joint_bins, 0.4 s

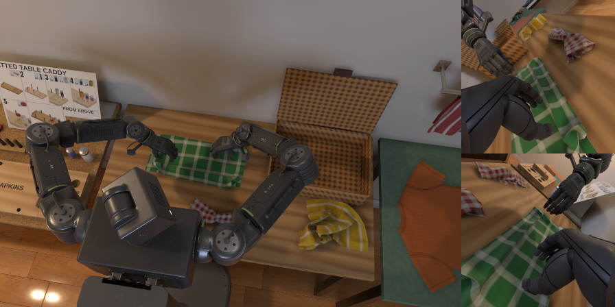R joints 94 38 -128 88 -38 37 104, 491 -131 89, -6 0 -100, 0 100 0, 41, tips 13 13 104, 17 66 105, 3 66 105, -10 68 102, -23 69 91. L joints 82 43 -110 98 113 -39 -51, 452 90 88, -6 0 -100, 0 100 0, 37, tips 13 -15 104, 17 -64 105, 4 -65 105, -11 -68 102, -23 -69 92. Torso joints 754. Base. Camera -160 -248 1420, 45 6 -89, 14 -99 1

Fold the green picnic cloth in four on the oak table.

113 100 138 96 131 129 128 134 128 128 128 128 128 128 128 128 128 128 128 128 128 128 128 129 106 116 126 111 148 153 133 128 131 128 128 125 128 128 126 128 128 128 128 128 128 128 128 128 128 128
